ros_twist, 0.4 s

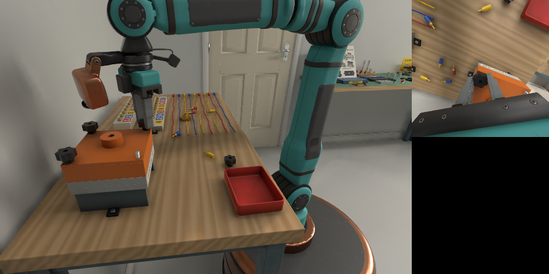R 494 262 145, 0 0 -100, -77 64 0, 30. Camera 273 731 349, 14 -88 -45, -99 -15 -1

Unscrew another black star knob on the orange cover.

twist: {linear: {x: 0.000, y: 0.001, z: 0.001}, angular: {x: 0.00, y: 0.00, z: 2.07}}
gripper: {position: 0.000}
